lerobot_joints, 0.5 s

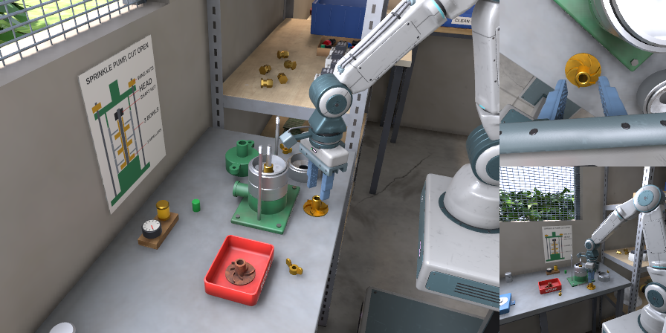R joints -5 12 21 124 -6 44 -18, 414 154 60, 0 1 -100, 73 -68 0, 40. Torso joints 441. Base. Camera 303 912 629, 28 -78 -56, -94 -34 1
{"j1.pos": -4.7, "j2.pos": 12.2, "j3.pos": 20.5, "j4.pos": 124.0, "j5.pos": -5.8, "j6.pos": 44.4, "j7.pos": -18.0, "grip.pos": 36, "t1.pos": 441.5, "forward.pos": 0.0, "left.pos": 0.0, "turn_left.pos": 0.0}

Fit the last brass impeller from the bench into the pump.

{"j1.pos": -6.1, "j2.pos": 16.1, "j3.pos": 19.6, "j4.pos": 125.6, "j5.pos": -8.7, "j6.pos": 39.4, "j7.pos": -15.7, "grip.pos": 36, "t1.pos": 441.5, "forward.pos": 0.0, "left.pos": 0.0, "turn_left.pos": 0.0}
